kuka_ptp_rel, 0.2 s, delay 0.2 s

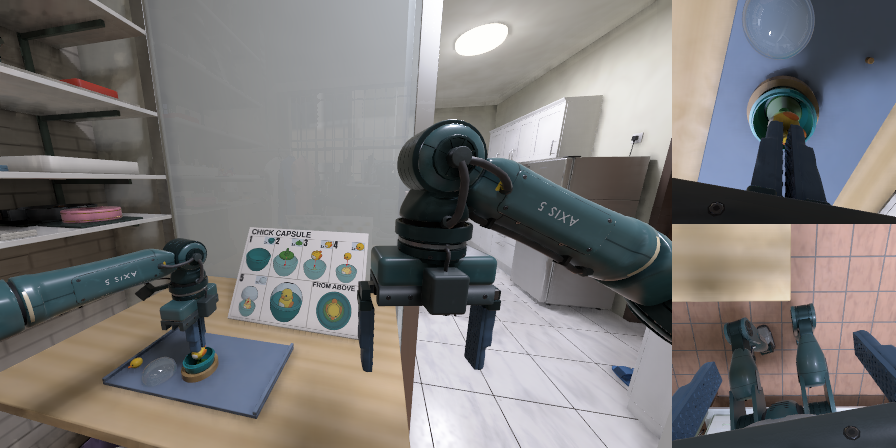R joints 107 30 -65 109 -63 115 -92, 337 -102 1058, 0 0 -100, 0 -100 0, 110. L joints 103 41 -102 70 -80 90 -69, 567 295 892, 1 0 -100, 99 -11 1, 5. Torso joints 265. Base. Camera 122 -2 1248, 98 -2 -19, -2 -100 0

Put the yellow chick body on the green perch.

L: PTP_REL {A1 -0.41, A2 0.05, A3 -0.05, A4 0.17, A5 -0.19, A6 -0.44, A7 0.11}
L: GRIP(0.0)
